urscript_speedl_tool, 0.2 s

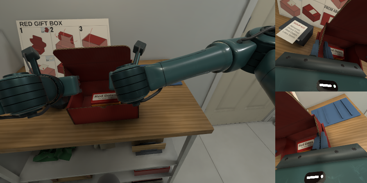R -22 263 374, -4 55 84, 100 5 1, 2. L -221 265 349, -11 54 84, 99 -6 16, 16. Base. Camera 409, 0 64 77, 100 0 0

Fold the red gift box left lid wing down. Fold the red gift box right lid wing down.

speedl(in_tool([0.000, 0.000, 0.000, 0.00, 0.00, 0.00]), a=5) # right
rq_move(255) # right
speedl(in_tool([-0.001, -0.003, -0.068, 0.00, 0.00, 0.00]), a=5) # left
rq_move(218) # left
set_base([0.000, 0.000, 0.00])
